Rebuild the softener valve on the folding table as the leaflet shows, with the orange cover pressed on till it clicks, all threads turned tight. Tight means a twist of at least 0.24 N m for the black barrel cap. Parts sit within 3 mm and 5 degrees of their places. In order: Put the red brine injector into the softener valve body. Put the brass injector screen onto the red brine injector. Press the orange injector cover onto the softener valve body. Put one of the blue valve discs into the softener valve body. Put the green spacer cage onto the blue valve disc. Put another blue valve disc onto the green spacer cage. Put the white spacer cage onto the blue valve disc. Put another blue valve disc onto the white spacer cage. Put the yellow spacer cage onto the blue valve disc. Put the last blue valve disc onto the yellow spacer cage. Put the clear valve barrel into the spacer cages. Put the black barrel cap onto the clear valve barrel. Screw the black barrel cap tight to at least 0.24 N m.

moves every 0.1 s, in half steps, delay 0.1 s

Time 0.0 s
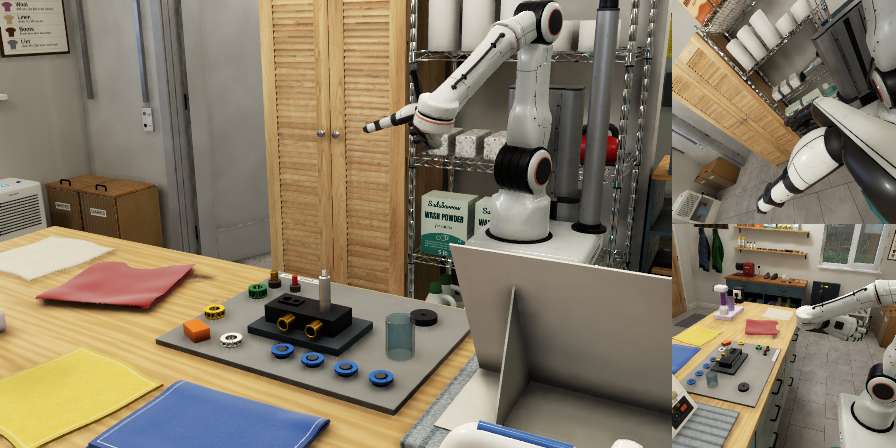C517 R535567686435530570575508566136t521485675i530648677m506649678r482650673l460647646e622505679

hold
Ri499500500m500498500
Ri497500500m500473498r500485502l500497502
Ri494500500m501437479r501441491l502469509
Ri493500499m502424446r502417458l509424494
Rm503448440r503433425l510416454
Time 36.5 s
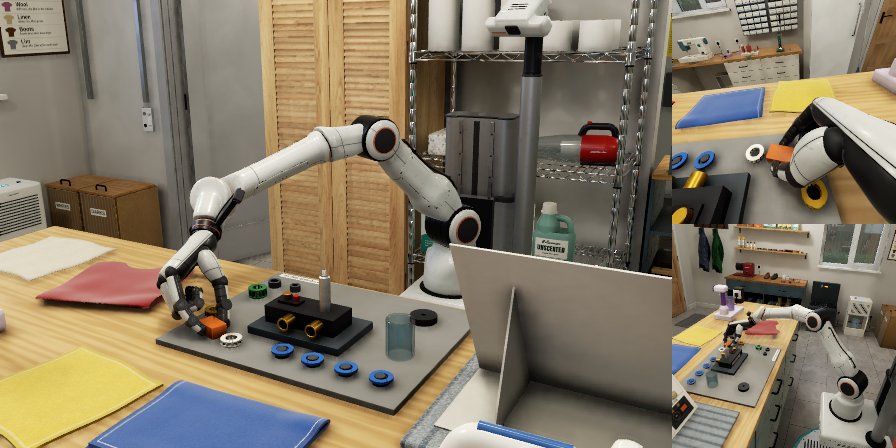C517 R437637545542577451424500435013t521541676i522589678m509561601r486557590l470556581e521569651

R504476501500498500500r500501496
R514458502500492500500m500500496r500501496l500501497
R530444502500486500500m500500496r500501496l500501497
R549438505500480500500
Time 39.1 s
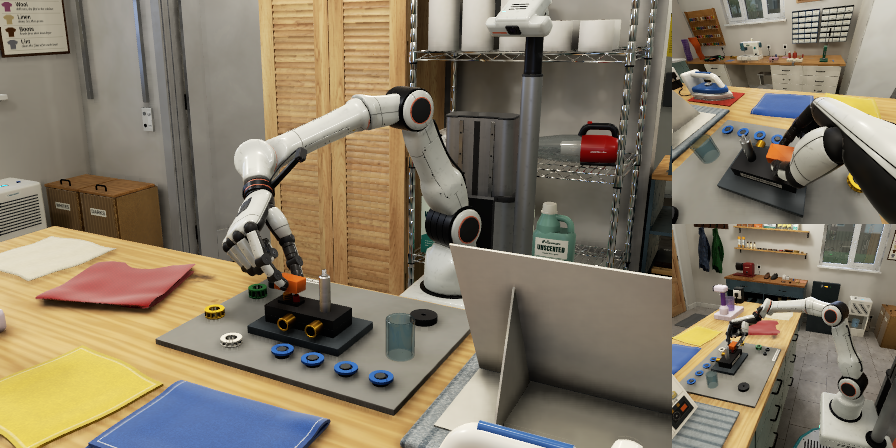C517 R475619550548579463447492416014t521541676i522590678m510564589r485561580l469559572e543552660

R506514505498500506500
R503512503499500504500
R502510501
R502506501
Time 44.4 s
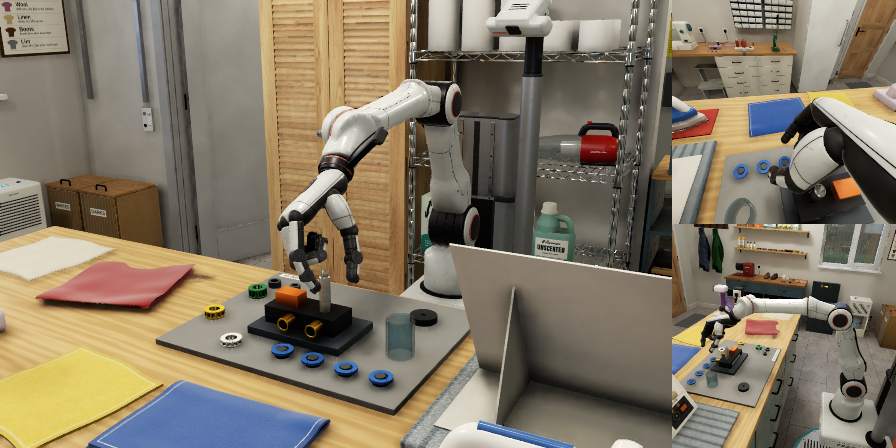C517 R497607513523587457411501454031t522530676i522603678m509562605r486557594l469555585e559550652

R537576450508526506500
R527578465506522505500
R516572482506518502500
R508560494504512501500
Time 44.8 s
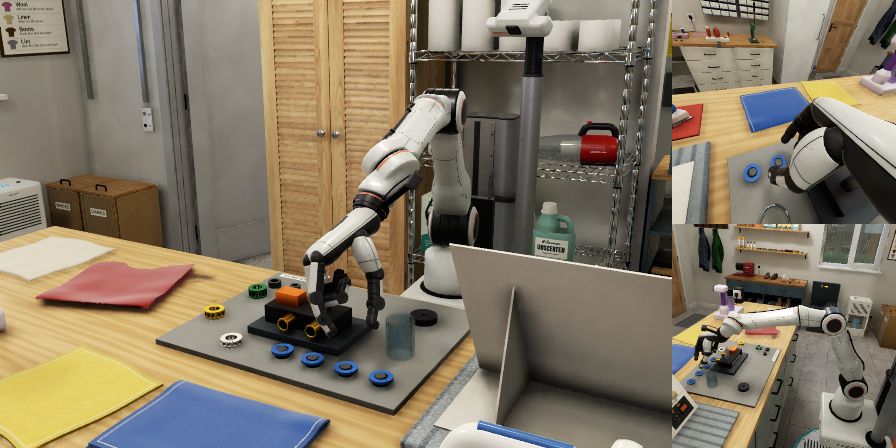C517 R503622505514590458405500468031t522530676i522603678m509562605r486557594l469555585e561553644

R504542498503506503500
R502516501
hold
hold
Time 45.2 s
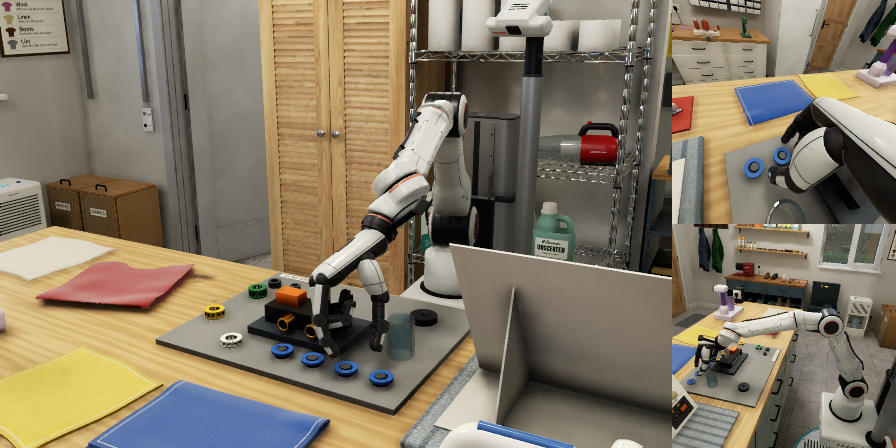C517 R503629504511591459404499472031t522530676i522603678m509562605r486557594l469555585e561555640

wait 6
R497500503
hold
hold
hold
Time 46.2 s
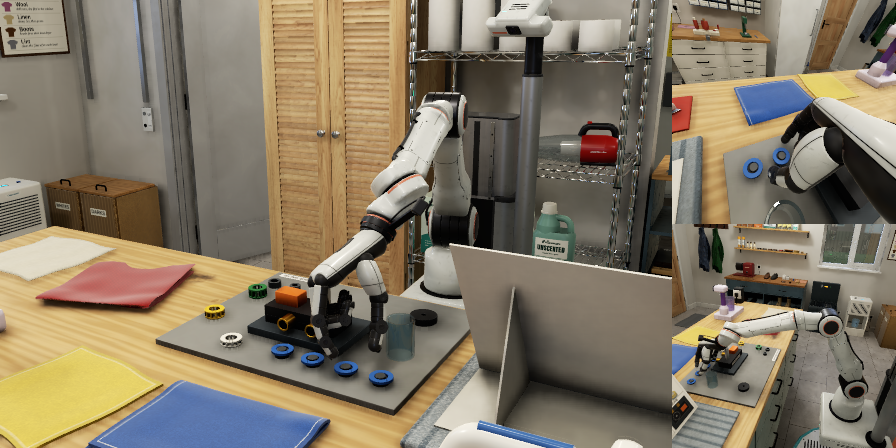C517 R503630504511591459404499472031t522530676i522603678m509562605r486557594l469555585e561555640

R511498493
R526502482500502500500
R536506473
R541510467
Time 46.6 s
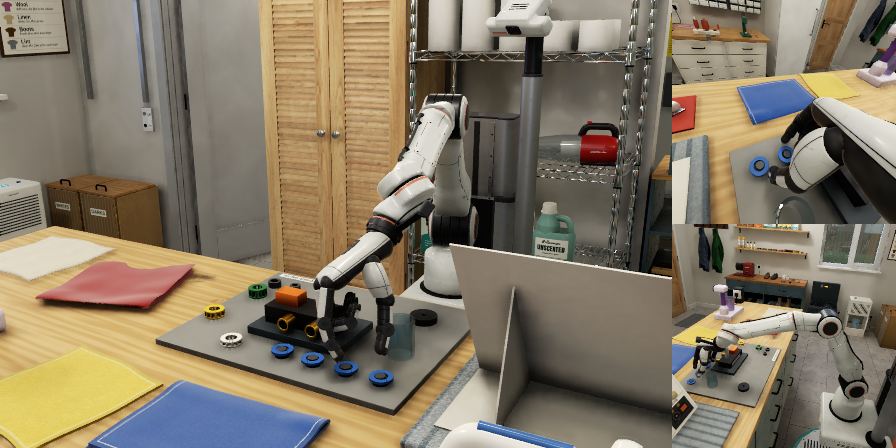C517 R508630500511591459404500473031t522530676i522603678m509562605r486557594l469555585e562556638

R533520473
R524528484498500499500
R511526493
R503518500
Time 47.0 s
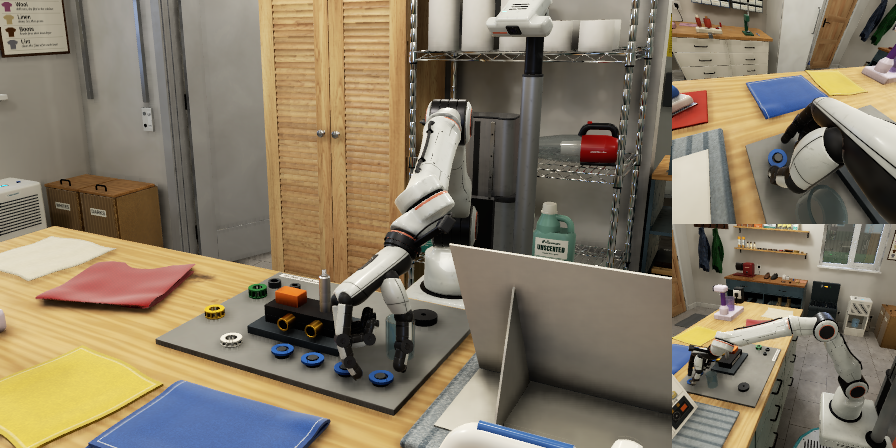C517 R513636496511591459404500473031t522530676i522603678m509562605r486557594l469555585e563558634

R500508503
hold
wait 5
Rt500505500i500495500
hold
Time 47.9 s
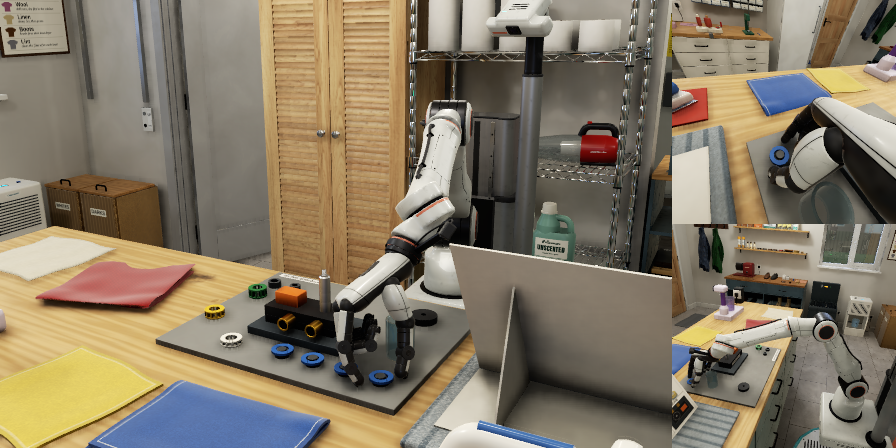C517 R513637496511590459404500473031t522530676i522603678m509562605r486557594l469555585e563558634

Ri500495500
Rt500504500i500494500
Rt499503500
Rt499504500i499494500
